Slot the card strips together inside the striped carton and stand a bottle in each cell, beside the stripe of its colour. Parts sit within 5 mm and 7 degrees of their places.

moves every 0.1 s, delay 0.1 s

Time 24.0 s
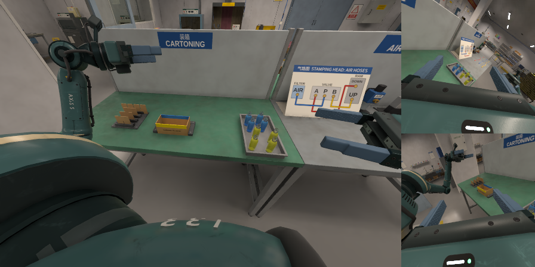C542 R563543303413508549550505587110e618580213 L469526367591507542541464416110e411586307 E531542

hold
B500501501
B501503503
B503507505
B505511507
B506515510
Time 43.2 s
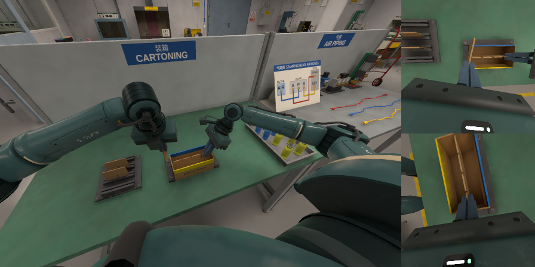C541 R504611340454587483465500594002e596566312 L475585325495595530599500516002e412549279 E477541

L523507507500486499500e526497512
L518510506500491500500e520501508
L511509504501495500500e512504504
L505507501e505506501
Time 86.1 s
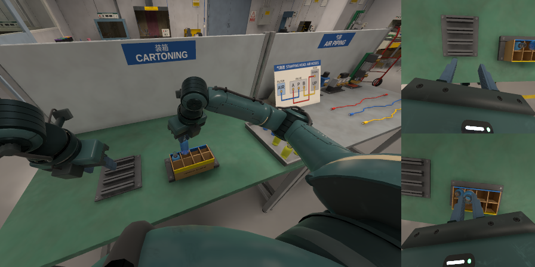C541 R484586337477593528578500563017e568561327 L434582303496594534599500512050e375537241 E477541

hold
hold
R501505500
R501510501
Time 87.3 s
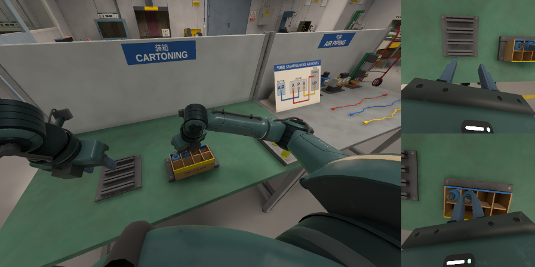C541 R485604338477593528578500563017e571569323 L434582303496594534599500512050e375537241 E477541

hold
hold
hold
R501500500499500500512
hold
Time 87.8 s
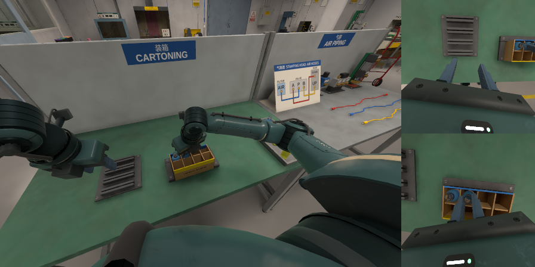C541 R485605338477593528578500563017e572569323 L434582303496594534599500512050e375537241 E477541

R500500500500500500500
hold
hold
hold
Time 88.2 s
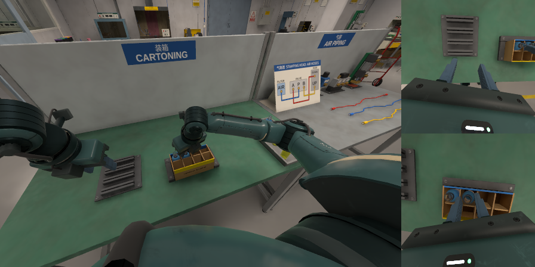C541 R485605338477593528578500563029e572569323 L434582303496594534599500512050e375537241 E477541

R500494500
R501486500
R506478500500502500500
R514473501500504500500
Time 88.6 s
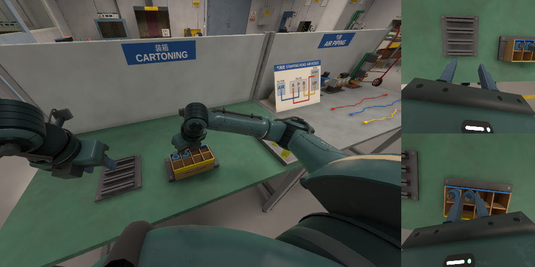C541 R486600338478593528579500562029e572567324 L434582303496594534599500512050e375537241 E477541

R528476503500509500500
R542483505499513499500
R550491505499515499500
R553496505499516499500
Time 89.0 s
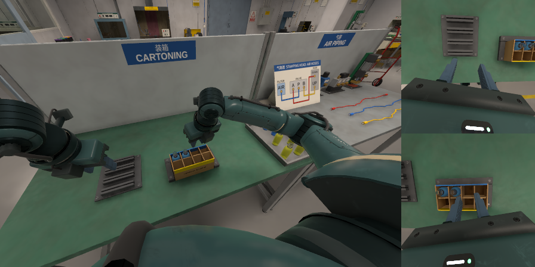C541 R502592339483594531588500547029e584562321 L434582303496594534599500512050e375537241 E477541

R554499505499516499500
R553500504499515500500
R554500504500516500500
R554500505500516499500
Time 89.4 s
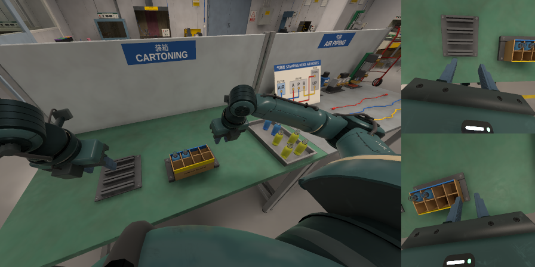C541 R526592341491594533597501524029e604556309 L434582303496594534599500512050e375537241 E477541

R553500505499515499500
R553499505499515499500
R553499504499516500500
R553500504499516500500
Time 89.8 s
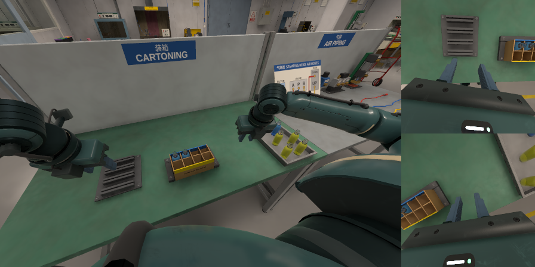C541 R550591344499595533600500501029e618545293 L434582303496594534599500512050e375537241 E477541

R553500505499516500500
R553500505499516500500
R553500504499516500500
R553500504499515500500
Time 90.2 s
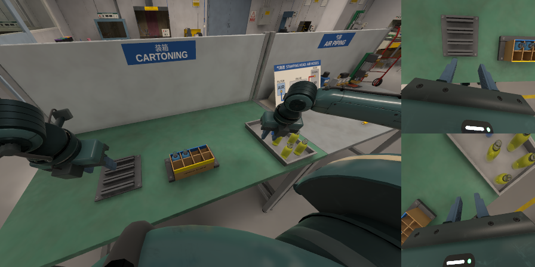C541 R573592346507595530597500477029e625532278 L434582303496594534599500512050e375537241 E477541

R552503504499515499500
R548507504500514499500e503489482
R536511503500510500500
R523513502500505500500
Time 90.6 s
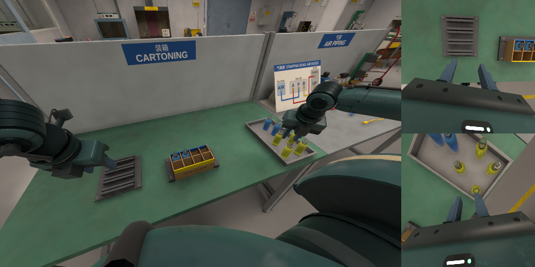C541 R593595347513595528591500458029e626526270 L434582303496594534599500512050e375537241 E477541

R511511501
R503508500
hold
R500502500
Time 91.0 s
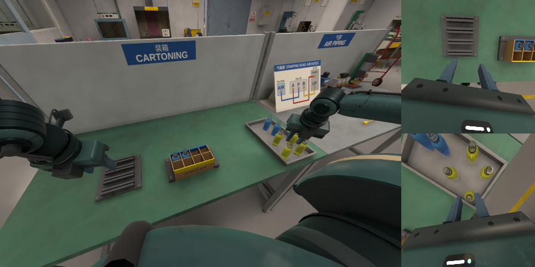C541 R596598347513595527590500457029e626526269 L434582303496594534599500512050e375537241 E477541

R500501500
hold
hold
R499505499
R499511497
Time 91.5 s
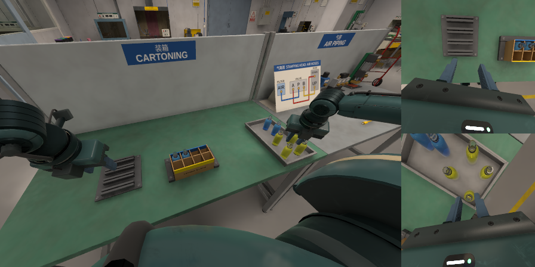C541 R596599347514595527590500457029e626526270 L434582303496594534599500512050e375537241 E477541

R499515498
R499514499
R500511499500501501500
R500506500
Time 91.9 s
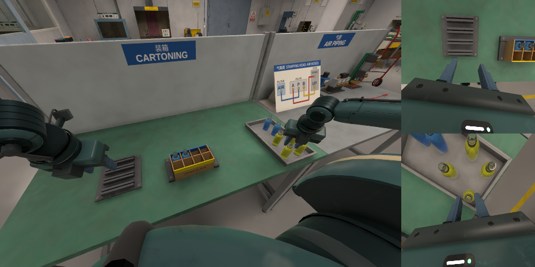C541 R596605346513595527590500457029e626526271 L434582303496594534599500512050e375537241 E477541

R500503500500500500500
R500501500
hold
R500500500500500500471
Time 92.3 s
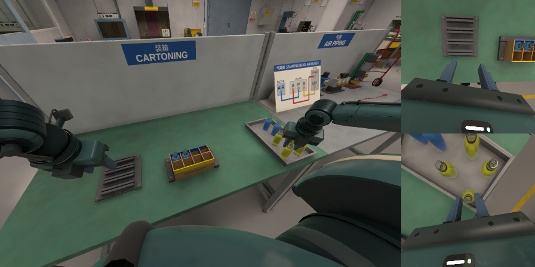C541 R596606346513595527590500456029e626526271 L434582303496594534599500512050e375537241 E477541

hold
hold
hold
hold
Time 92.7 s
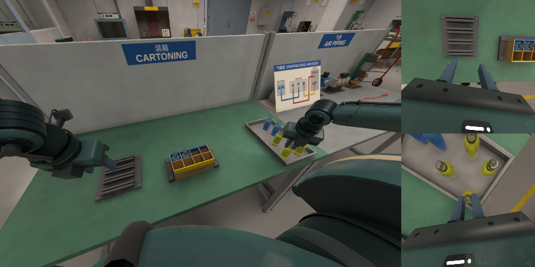C541 R596606346513595527590500456016e626527271 L434582303496594534599500512050e375537241 E477541

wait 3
R500494500
R500486500
R498475500500498500500
R493467499500494500500
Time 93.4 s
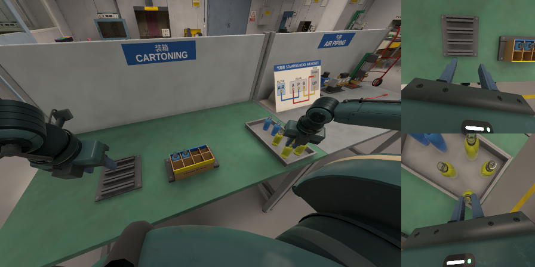C541 R596602346513595527590500457016e626525269 L434582303496594534599500512050e375537241 E477541

R481467496500490500500
R468472494500488500500
R457482493500486500500
R451490492500484500500
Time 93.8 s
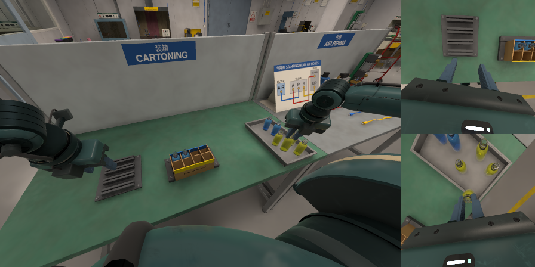C541 R586589345509595529596500471016e626526270 L434582303496594534599500512050e375537241 E477541

R448495491500484500500
R448497491499484500500
R448497491499484500500
R448497491500484500500
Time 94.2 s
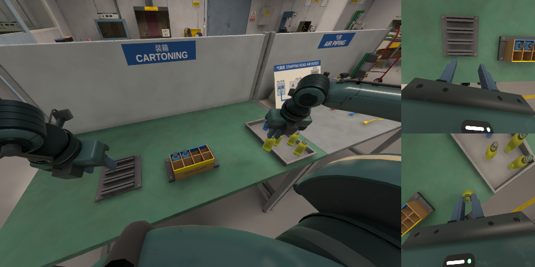C541 R563586341502595530600500495016e623536283 L434582303496594534599500512050e375537241 E477541

R447497491500484501500
R447497490500484501500e472532543
R447497490500484500500e466528544
R448497490500484500500
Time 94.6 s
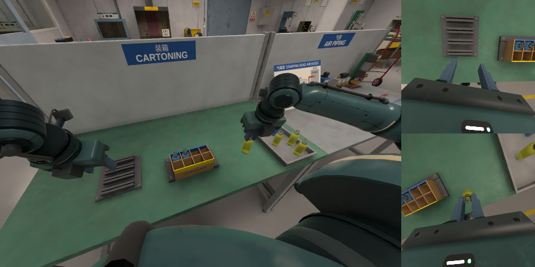C541 R540585336494595530598500520016e612550302 L434582303496594534599500512050e375537241 E477541

R448497491500485500500
R447497490500485501500
R447496490500484501500e454504532
R448496490500484501500e456498527
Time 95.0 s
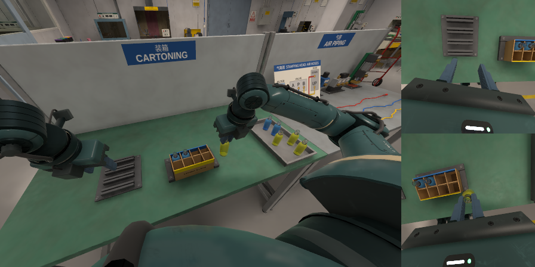C541 R516583332487595528591500542016e592556318 L434582303496594534599500512050e375537241 E477541

R448497490500484501500e456491524
R448498490500484501500e455492520
R449499490500484500500
R452501490500486500500
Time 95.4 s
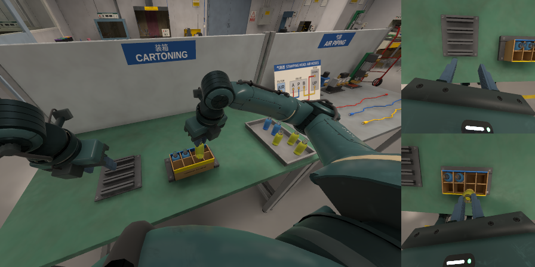C541 R494582328481595524578500563016e572554327 L434582303496594534599500512050e375537241 E477541

R462505493500491501500
R475508496500495501500
R488508497
R495507499
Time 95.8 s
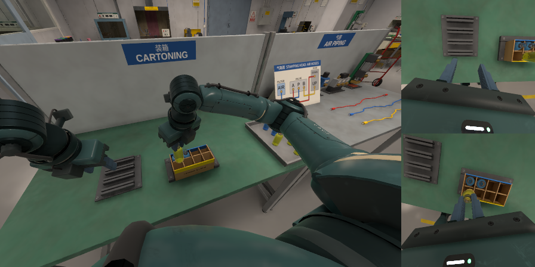C541 R479584325478595521569500572016e561556329 L434582303496594534599500512050e375537241 E477541

R499504500
R500502500
hold
hold
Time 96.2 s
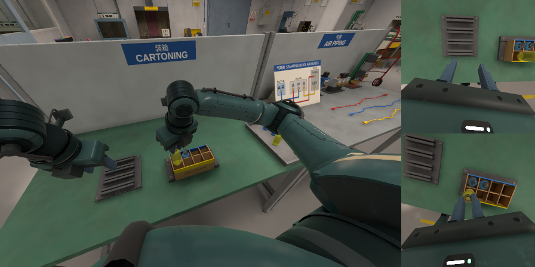C541 R479586325478595521569500572016e561557329 L434582303496594534599500512050e375537241 E477541

hold
R501503500
R501508500499500501500
R501511500
R501513500
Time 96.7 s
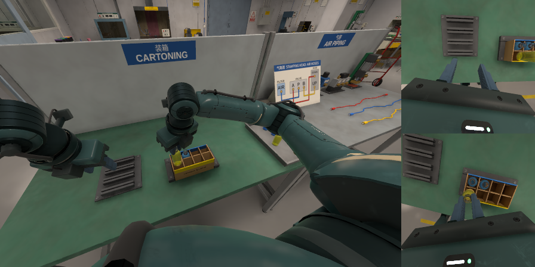C541 R479588325477595520569501572016e563558329 L434582303496594534599500512050e375537241 E477541

R500516499499500500500
R500521499
R500524500
R500524500
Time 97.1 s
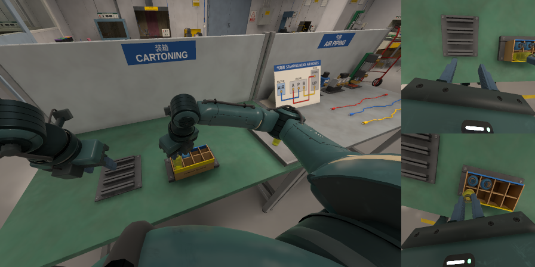C541 R479596324477595519569502572016e564562327 L434582303496594534599500512050e375537241 E477541

R500520500
R500515500
R500509500
R500505500
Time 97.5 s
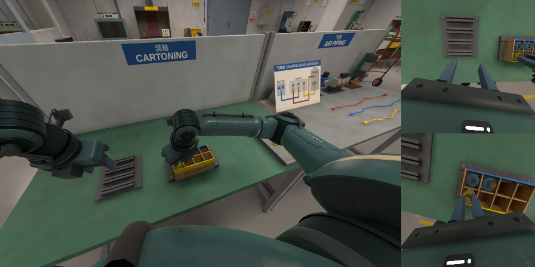C541 R479604324477595519569502572016e565566326 L434582303496594534599500512050e375537241 E477541

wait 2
R500500500
hold
R500500500500500500513
hold
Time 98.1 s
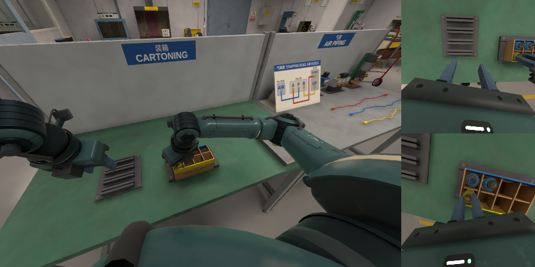C541 R479605324477595520569502572016e565566326 L434582303496594534599500512050e375537241 E477541

hold
hold
hold
hold
R500494500
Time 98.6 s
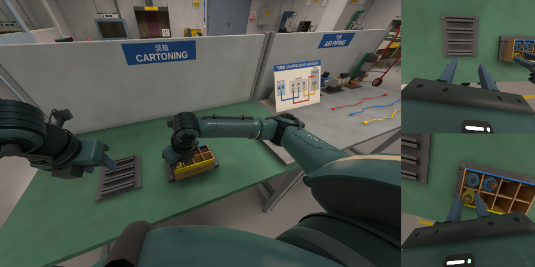C541 R479605324477595520569502572029e565566326 L434582303496594534599500512050e375537241 E477541

R501487500
R506478502500502500500
R514474505500504500500
R527477511501508500500
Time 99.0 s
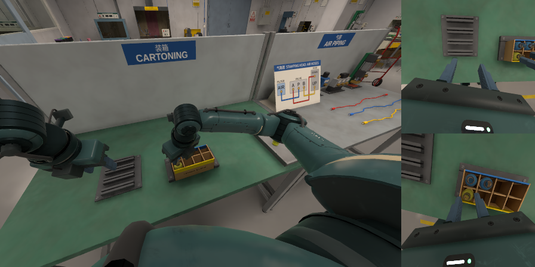C541 R482597325477595520572502570029e567562327 L434582303496594534599500512050e375537241 E477541

R539484516501512500500
R547491518500514500500
R550496519500515500500
R551499519501515500500
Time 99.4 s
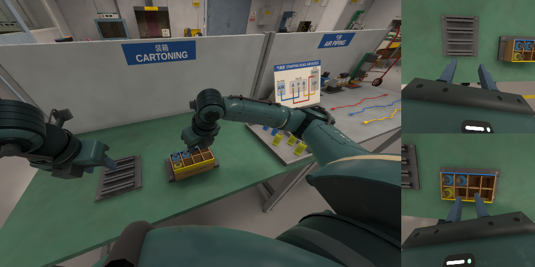C541 R501592333482595525584502554029e585558322 L434582303496594534599500512050e375537241 E477541

R550500519501515500500
R550501519500515500500
R551500519500515500500
R550500519501514499500
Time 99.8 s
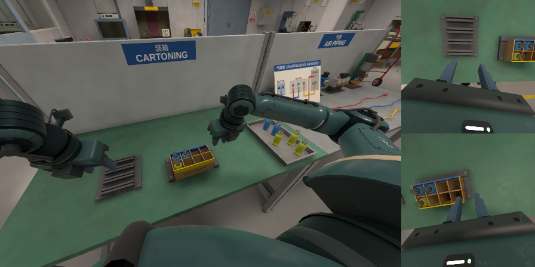C541 R523592341487595529594502534029e603553310 L434582303496594534599500512050e375537241 E477541

R550500519501515499500
R550500519500515500500
R551500519500515500500
R551500519501515499500
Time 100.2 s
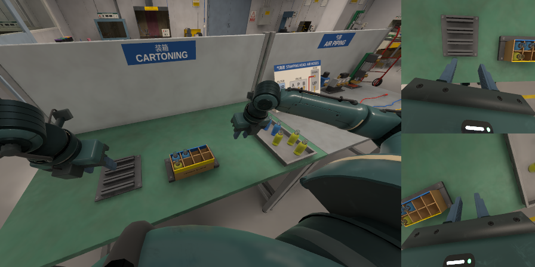C541 R545592350495595532599502512029e615546298 L434582303496594534599500512050e375537241 E477541

R550499519501515499500
R550499519501515499500
R550500519501514500500
R550500518500514500500
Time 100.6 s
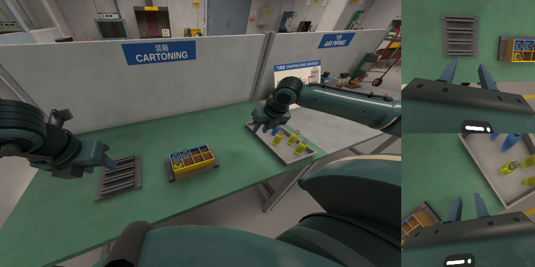C541 R568592358503594533599501489029e621540288 L434582303496594534599500512050e375537241 E477541

R551501518500515499500
R548503518501515499500
R545507516501513499500
R535511512501509500500
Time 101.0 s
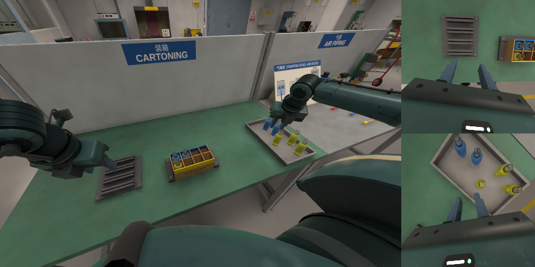C541 R589594366510594532595500468029e623538284 L434582303496594534599500512050e375537241 E477541

R522513508500505500500
R510511504
R503508502
R501504501
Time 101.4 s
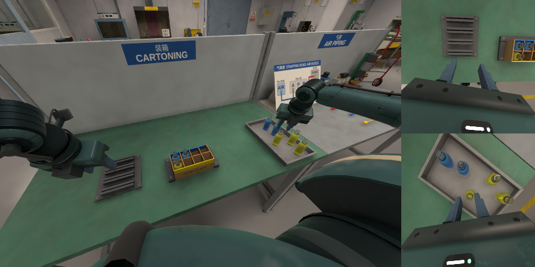C541 R595599368512594531593500464029e623538284 L434582303496594534599500512050e375537241 E477541

R500502500
hold
hold
hold
R500505499
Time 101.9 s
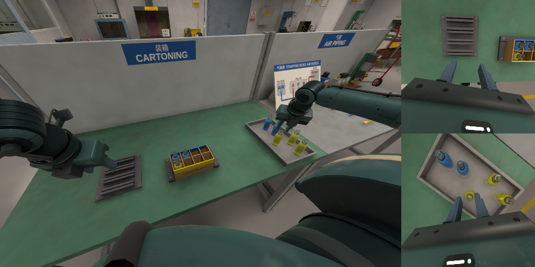C541 R595599368512594531593500464029e623538284 L434582303496594534599500512050e375537241 E477541

R501511498501500499500
R501514499
R500513499
R500510500
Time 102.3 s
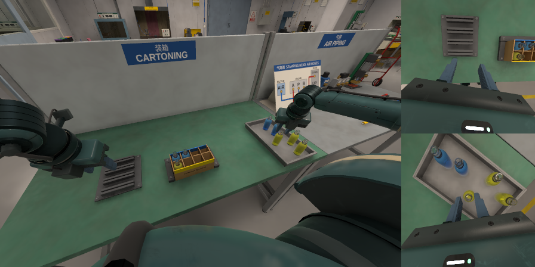C541 R595604368513594532593500464029e623538284 L434582303496594534599500512050e375537241 E477541

R500506500
R500503500
hold
hold
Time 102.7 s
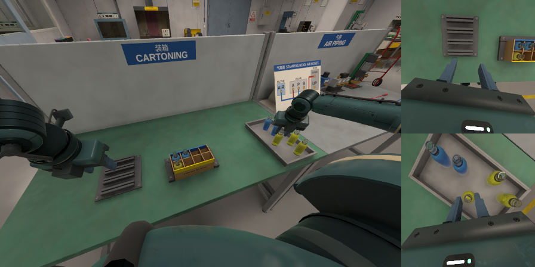C541 R595606368513594532593500464029e623538284 L434582303496594534599500512050e375537241 E477541

R500500500500500500471
hold
hold
hold
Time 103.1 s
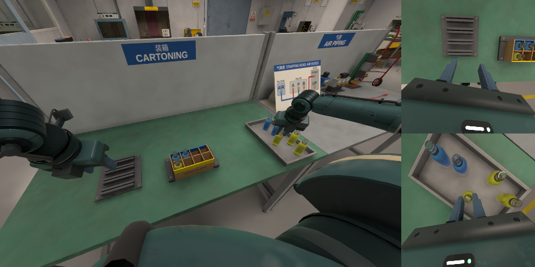C541 R595606367513594532593500464017e623538284 L434582303496594534599500512050e375537241 E477541

hold
hold
R500493500
R499485500
R497474499500498500500
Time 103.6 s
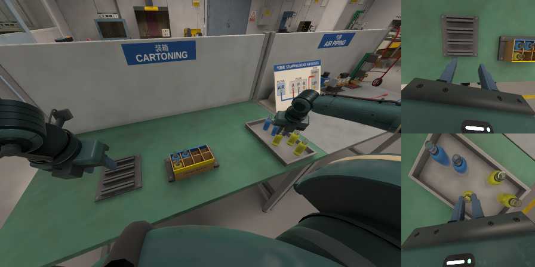C541 R595604368513594532593500464016e623538284 L434582303496594534599500512050e375537241 E477541

R492466497500495500500
R479466492500491500500
R466473488500488500500
R456483485500486500500
